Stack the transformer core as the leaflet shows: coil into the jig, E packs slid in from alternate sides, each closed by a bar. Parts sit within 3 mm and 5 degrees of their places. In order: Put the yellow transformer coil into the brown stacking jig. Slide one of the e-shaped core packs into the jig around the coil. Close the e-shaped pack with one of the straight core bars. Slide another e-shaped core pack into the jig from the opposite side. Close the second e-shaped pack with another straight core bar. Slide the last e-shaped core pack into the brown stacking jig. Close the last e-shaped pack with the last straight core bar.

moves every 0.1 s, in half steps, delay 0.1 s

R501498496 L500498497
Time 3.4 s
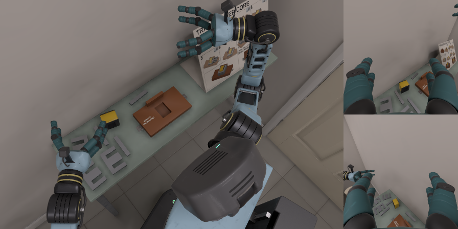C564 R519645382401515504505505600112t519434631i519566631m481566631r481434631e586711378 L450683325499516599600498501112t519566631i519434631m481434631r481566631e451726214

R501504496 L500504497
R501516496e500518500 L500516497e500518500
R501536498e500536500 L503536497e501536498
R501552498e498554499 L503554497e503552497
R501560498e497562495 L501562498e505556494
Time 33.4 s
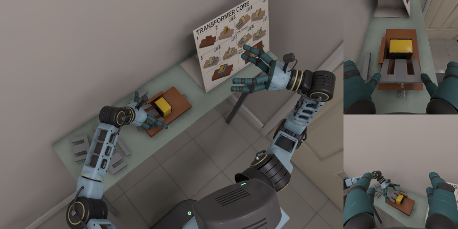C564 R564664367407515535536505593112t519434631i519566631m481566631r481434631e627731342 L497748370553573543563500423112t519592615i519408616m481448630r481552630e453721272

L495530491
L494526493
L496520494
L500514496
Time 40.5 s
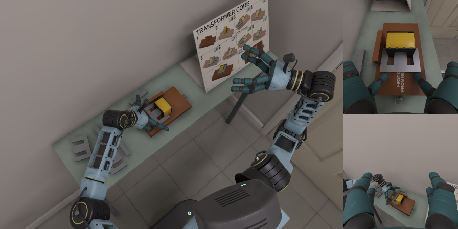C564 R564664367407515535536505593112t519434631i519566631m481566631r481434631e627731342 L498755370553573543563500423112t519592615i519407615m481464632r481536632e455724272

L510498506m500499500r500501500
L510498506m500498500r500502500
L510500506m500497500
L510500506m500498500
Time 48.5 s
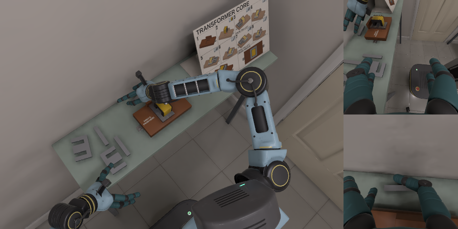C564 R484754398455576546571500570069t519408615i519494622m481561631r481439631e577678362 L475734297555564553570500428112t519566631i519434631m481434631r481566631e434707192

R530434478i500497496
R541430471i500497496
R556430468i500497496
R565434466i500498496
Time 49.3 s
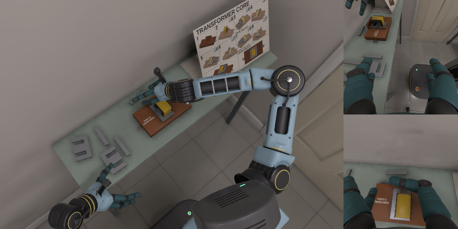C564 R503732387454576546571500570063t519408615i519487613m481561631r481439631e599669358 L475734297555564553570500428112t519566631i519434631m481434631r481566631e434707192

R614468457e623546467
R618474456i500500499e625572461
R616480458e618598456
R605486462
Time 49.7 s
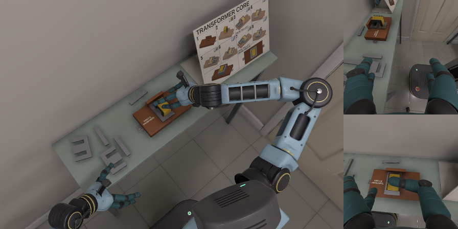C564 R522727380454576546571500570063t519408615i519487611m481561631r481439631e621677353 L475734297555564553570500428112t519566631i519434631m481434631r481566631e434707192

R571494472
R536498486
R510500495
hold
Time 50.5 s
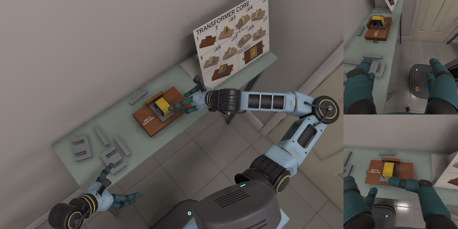C564 R534726376455576546571500570063t519408615i519487611m481561631r481439631e634693346 L475734297555564553570500428112t519566631i519434631m481434631r481566631e434707192

R516498515500508500500
R525500523499512502500
R529500529499514504500
R531502531499516504500e507544492 Le501500498
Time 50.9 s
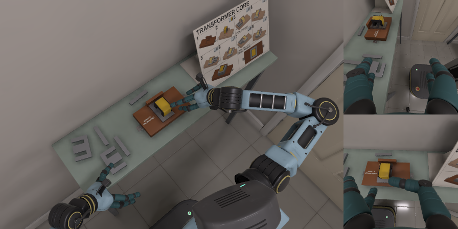C564 R536726379456576548575501567063t519408615i519487611m481561631r481439631e635695346 L475734297555564553570500428112t519566631i519434631m481434631r481566631e434707192

R525506529497516503500e503550497
R513508522496512505500e488558504
R497510514494508504500e480560512
R481508505494502504500e467558519
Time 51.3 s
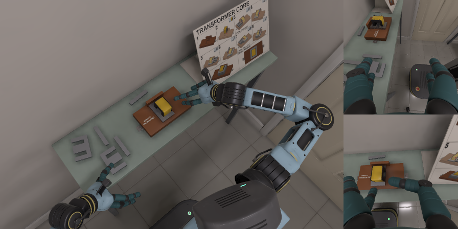C564 R540727384459576550580504560063t519408615i519487611m481561631r481439631e636704345 L475734297555564553570500428112t519566631i519434631m481434631r481566631e434707192

R465506497497498503500e455552527
R453502488498492499500e448542533
R445498482501488498500e439536536
R440492476503486497500e439524536
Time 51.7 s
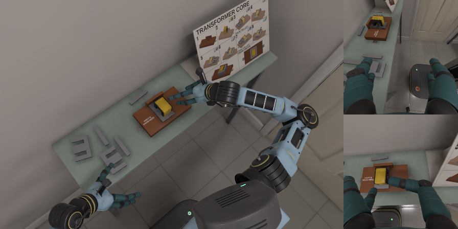C564 R534728384457577547579507561063t519408615i519487611m481561631r481439631e629713349 L475734297555564553570500428112t519566631i519434631m481434631r481566631e434707192

R442488477506484496500e442514533
R451486478509486495500e450502530
R462488481507488494500e461500523
R474490485506492496500e472496517
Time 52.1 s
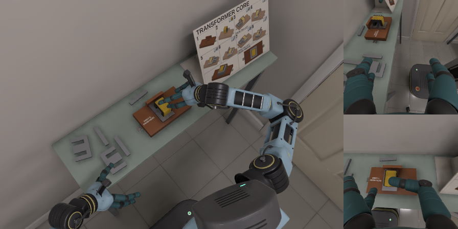C564 R524727381456577546573502568063t519408615i519487611m481561631r481439631e619716355 L475734297555564553570500428112t519566631i519434631m481434631r481566631e434707192

L501498498
R495496496
hold
hold
R460508510
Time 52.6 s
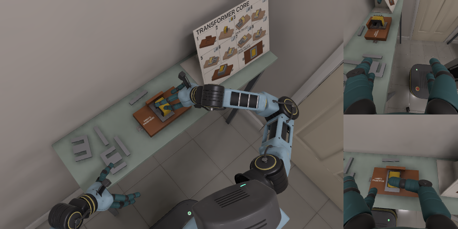C564 R521726379455577546572500570063t519408615i519487611m481561631r481439631e615716357 L475734297555564553570500428112t519566631i519434631m481434631r481566631e434707192

R419518520
R387532531
R382540533
R392548535501498503500
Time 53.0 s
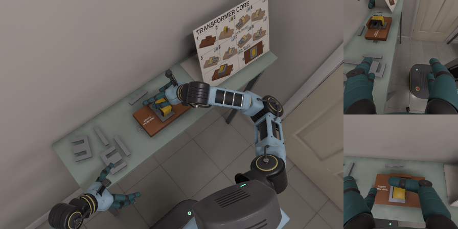C564 R508729383456577546572500570063t519408615i519487611m481561631r481439631e603720360 L475734297555564553570500428112t519566631i519434631m481434631r481566631e434707192

R406552532501498503500
R425556533
R441556530
R459552527
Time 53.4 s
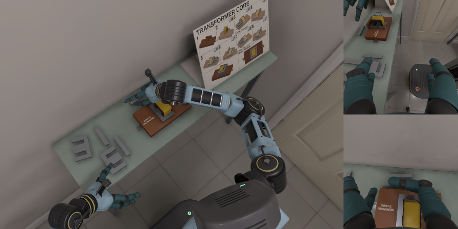C564 R492739389455577545571500570063t519408615i519487611m481561631r481439631e589724360 L475734297555564553570500428112t519566631i519434631m481434631r481566631e434707192

R473544519
R487528512
hold
hold
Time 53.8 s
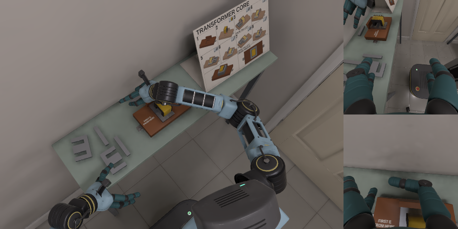C564 R487746393455577545571500570063t519408615i519487611m481561631r481439631e584726359 L475734297555564553570500428112t519566631i519434631m481434631r481566631e434707192

hold
R494518510
R486536520
R478552528
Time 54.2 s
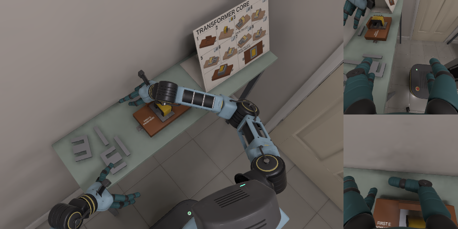C564 R487746393455577546571500570063t519408615i519487611m481561631r481439631e584727359 L475734297555564553570500428112t519566631i519434631m481434631r481566631e434707192

R477554530
R483552521
R493548512
R499540504
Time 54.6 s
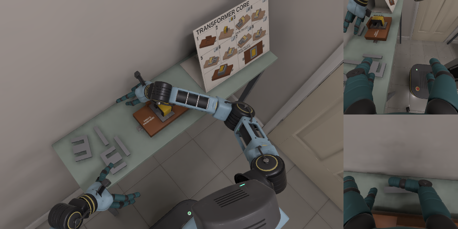C564 R483756398455577545571500570063t519408615i519487611m481561631r481439631e581729358 L475734297555564553570500428112t519566631i519434631m481434631r481566631e434707192

R502528501
R500516500
hold
hold
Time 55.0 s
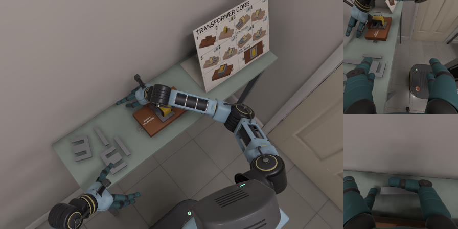C564 R482761399455577546571500570063t519408615i519487611m481561631r481439631e581731357 L475734297555564553570500428112t519566631i519434631m481434631r481566631e434707192

R503500499
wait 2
Rm500493501r500506501
Rm500483504r500517504
Rm500483503r500517503
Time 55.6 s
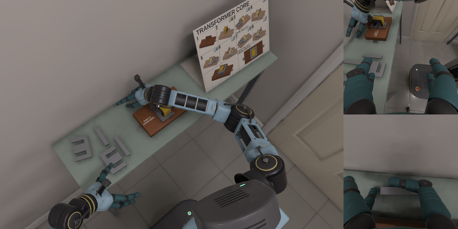C564 R482762399455577546571500570063t519408615i519487611m481559632r481441632e581731357 L475734297555564553570500428112t519566631i519434631m481434631r481566631e434707192

Rm500483502r500517502
Rm500483502r500517502
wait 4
R503480499
R505462498502498501500
R508440497502484501500
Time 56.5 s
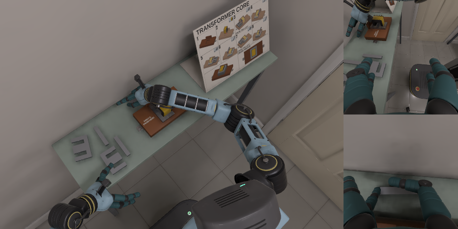C564 R482762399455577545571500570063t519408615i519487611m481554633r481447633e581731357 L475734297555564553570500428112t519566631i519434631m481434631r481566631e434707192

R511432494500468500500e519478512
R516424491500452500500
R524422488500444500500
R531420486500440500500
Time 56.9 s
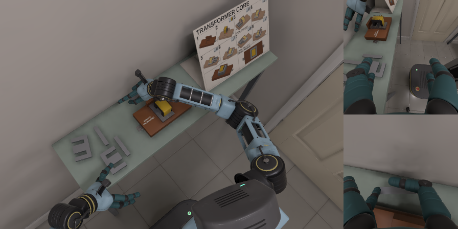C564 R483752398450577540563500578063t519408615i519487611m481554633r481447633e584727359 L475734297555564553570500428112t519566631i519434631m481434631r481566631e434706192

R540424481500438500500
R549432479500438500500
R560442474500438500500
R570456470500436500500
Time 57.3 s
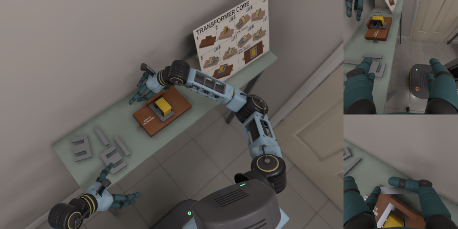C564 R489738394438576518527499596063t519408615i519487611m481554633r481447634e592721361 L475734297555564553570500428112t519566631i519434631m481434631r481566631e434706192

R577470468500436500500
R580486467498436499500
R582498468498438499500
R580512467498438499500
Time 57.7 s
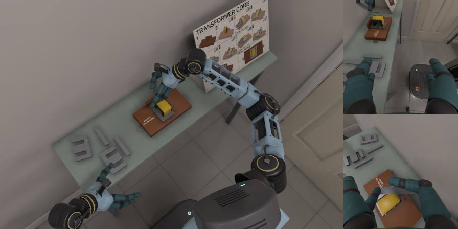C564 R502732389436576494490499599063t519408615i519487611m481554633r481447634e601718361 L475734297555564553570500428112t519566631i519434631m481434631r481566631e434706192

R577524468500438500500
R566534470498442499500
R553540476498448499500
R536542484499458497500
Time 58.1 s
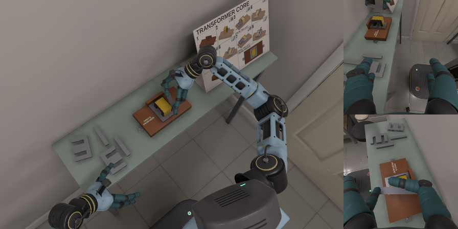C564 R515735383442576472455499589063t519408615i519487611m481554633r481447634e608718359 L475734297555564553570500428112t519566631i519434631m481434631r481566631e434706192

R521540491501468498500
R511530494501480498500
R506520496
R503510497
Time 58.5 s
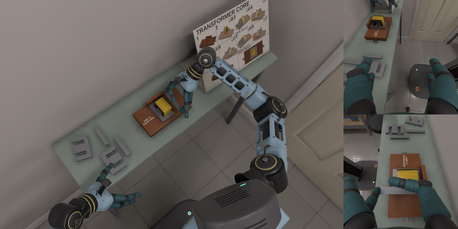C564 R519741381449576461438499579063t519408615i519487611m481554633r481447634e607720359 L475734297555564553570500428112t519566631i519434631m481434631r481566631e434706192

hold
hold
hold
Ri500506507
Ri500512509
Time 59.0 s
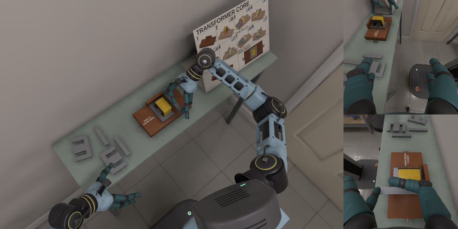C564 R520744380450577459436500577063t519408615i519487611m481554633r481447634e607720359 L475734297555564553570500428112t519566631i519434631m481434631r481566631e434706192

Ri500512509
Ri500513509
Ri500514508
Ri500514507
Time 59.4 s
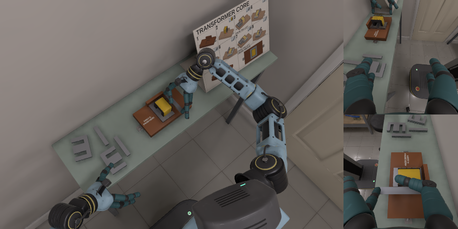C564 R520744380450577459436500577073t519408615i519497619m481554633r481447634e607720359 L475734297555564553570500428112t519566631i519434631m481434631r481566631e434706192

Ri500515506
Ri500515505
Ri500516504
Ri500516503
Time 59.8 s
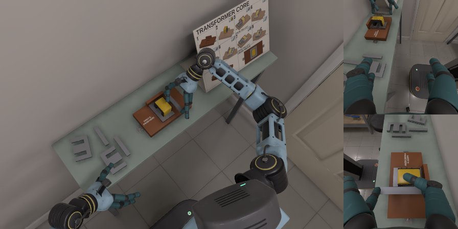C564 R520744380450577459436500577088t519408615i519512627m481554633r481447634e607720359 L475734297555564553570500428112t519566631i519434631m481434631r481566631e434706192

Ri500516503
Ri500516502
Ri500517501
Ri500508499
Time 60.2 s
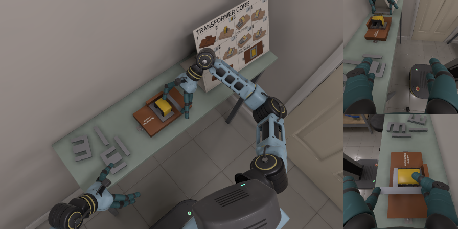C564 R520744380450577459436500577108t519408615i519532632m481554633r481447634e607720359 L475734297555564553570500428112t519566631i519434631m481434631r481566631e434706192

Ri500516499
Ri500512499
Ri500516498
Ri500517496
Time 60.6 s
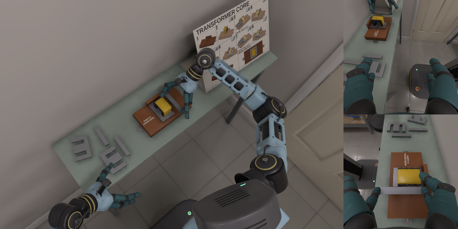C564 R520744380450577459436500577112t519408615i519548632m481554633r481447634e607720359 L475734297555564553570500428112t519566631i519434631m481434631r481566631e434706192

Ri500516495
Ri500515495
Ri500512496
hold
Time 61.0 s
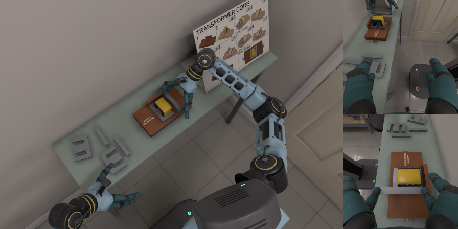C564 R520744380450577459436500577112t519408615i519565627m481554633r481447634e607720359 L475734297555564553570500428112t519566631i519434631m481434631r481566631e434706192

Ri500507498
Ri500506498
hold
hold
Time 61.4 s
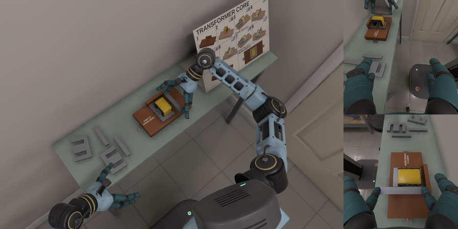C564 R520744380450577459436500577112t519408615i519575625m481554633r481447634e607720359 L475734297555564553570500428112t519566631i519434631m481434631r481566631e434706192

Ri500501501
Ri500506498
Ri500506497
Ri500508495
Ri500508495
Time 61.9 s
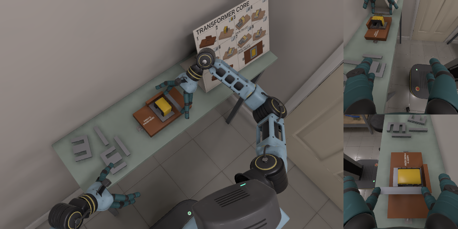C564 R520744380450577459436500577112t519408615i519582622m481554633r481447634e607720359 L475734297555564553570500428112t519566631i519434631m481434631r481566631e434706192

hold
Ri500505497
hold
hold
R501516498
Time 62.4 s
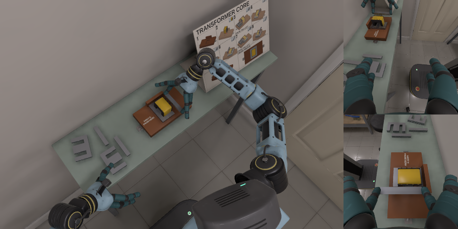C564 R520744380450577459436500577112t519408615i519590617m481554633r481447634e607720359 L475734297555564553570500428112t519566631i519434631m481434631r481566631e434706192

R501532498
R500544500
R500546500
R501538498
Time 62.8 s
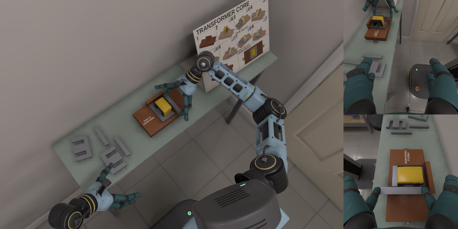C564 R520748381450577459436500577112t519408615i519590617m481554633r481447634e607722358 L475734297555564553570500428112t519566631i519434631m481434631r481566631e434706192

R499532497
R500522496500500500500
R498516495
R500510496
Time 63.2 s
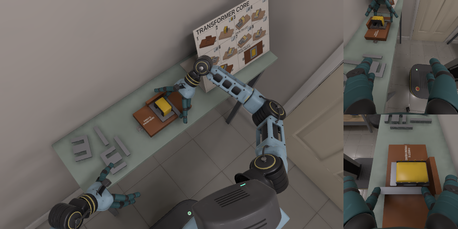C564 R519755380450577459436500577112t519408615i519590617m481554633r481447634e607724357 L475734297555564553570500428112t519566631i519434631m481434631r481566631e434706192

R499506497
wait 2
Ri500502498m500505500r500495500
hold
Rm500505500r500495500
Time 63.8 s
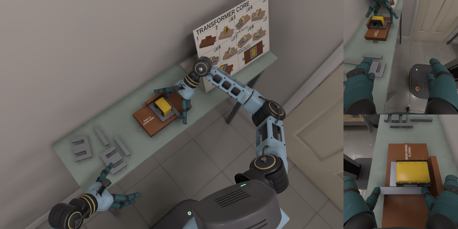C564 R519756380450577459436500577112t519408615i519590617m481554633r481446634e607724357 L475734297555564553570500428112t519566631i519434631m481434631r481566631e434706192

Rm500507499r500495499
R501500498m500506499r500499500
Rm500503499r500501500
Rm500498500r500501500
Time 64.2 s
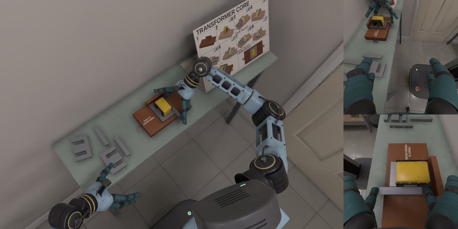C564 R519756380450577459436500577112t519408615i519592615m481561633r481441633e607724357 L475734297555564553570500428112t519566631i519434631m481434631r481566631e434706192

Rm500498500
Rm500497500r500500499
Rm500498500
Rm500498500
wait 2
R507498503500514500500m500499500
R512498507500528500500m500498500
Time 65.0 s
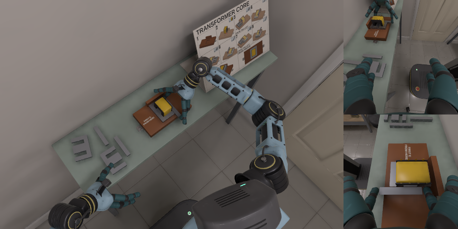C564 R519756380450577459437500577112t519408615i519592615m481559633r481442632e607724357 L475734297555564553570500428112t519566631i519434631m481434631r481566631e434706192

R518498509500538500500m500499500
R518498509500538500500m500500499
R509498510500526500500
R500498511m500501499r500500499
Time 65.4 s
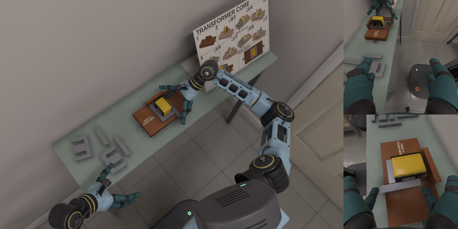C564 R521756382443577471454500589112t519408615i519592615m481558632r481442632e614723355 L475734297555564553570500428112t519566631i519434631m481434631r481566631e434706192

R492498510
R490500509
R490498509r500500499
R492498510r500500499
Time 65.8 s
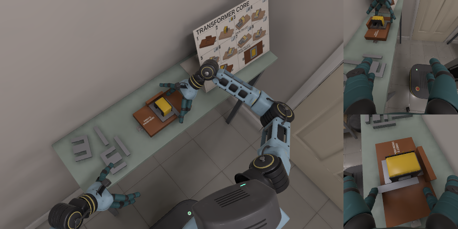C564 R520756384442577472457500590112t519408615i519592615m481558632r481441631e614723355 L475734297555564553570500428112t519566631i519434631m481434631r481566631e434707192

R492498510r500500499
R492500510r500501499
R493500508r500501500
R493500506500502500500r500502501
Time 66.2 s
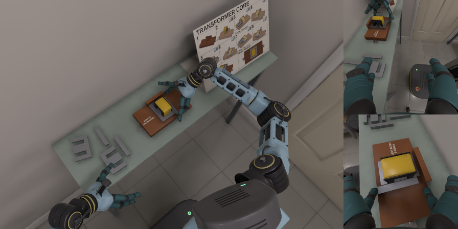C564 R519756386442577472457500590112t519408615i519592615m481558632r481441630e611723356 L475734297555564553570500428112t519566631i519434631m481434631r481566631e434706192

Rr500502502
R497498501r500503503
Rr500504503
Rr500501501
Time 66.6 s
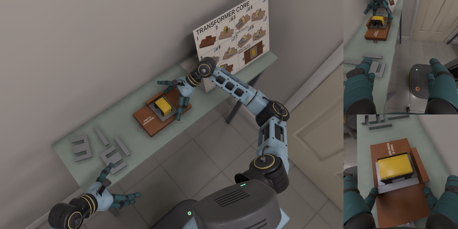C564 R518756387442577472457500590112t519408615i519592615m481558632r481442632e610724356 L475734297555564553570500428112t519566631i519434631m481434631r481566631e434706192

Rr500499499
Rr500497498
Rr500498498
R501496496t500522514i500474516m500508499r500492499
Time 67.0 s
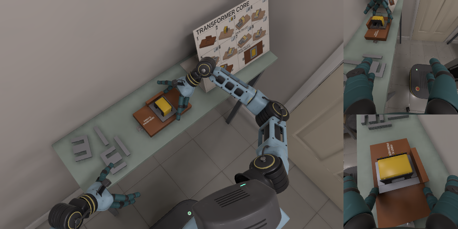C564 R518756387442577473457500590112t519408615i519592615m481558632r481441632e610724356 L475734297555564553570500428112t519566631i519434631m481434631r481566631e434706192

R502482494t500525516
R504462489t500523513
R501436477
R495418464
